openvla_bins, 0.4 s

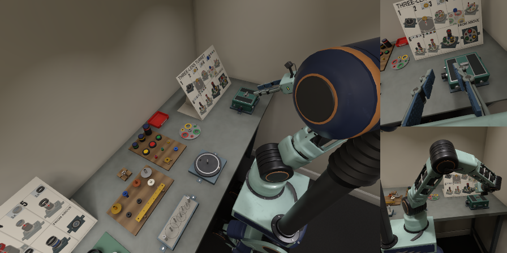R 368 -192 967, -64 8 76, 52 -68 52, 48. Base. Camera 809, -10 -67 -74

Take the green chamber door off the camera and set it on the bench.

119 101 184 100 157 101 89 128 128 128
